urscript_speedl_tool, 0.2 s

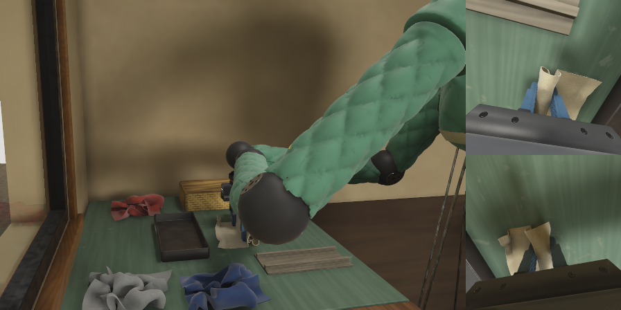R 24 451 1314, 0 100 -1, 97 0 23, 25. L 52 451 1187, 0 100 0, -97 1 -23, 24. Base. Camera 467, 0 18 98, 100 -1 0

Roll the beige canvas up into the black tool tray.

speedl(in_tool([-0.003, -0.001, -0.046, 0.01, 0.02, 0.00]), a=5) # right
rq_move(202) # right
speedl(in_tool([0.002, 0.001, -0.041, -0.07, 0.02, 0.01]), a=5) # left
rq_move(203) # left
set_base([0.000, 0.000, 0.00])
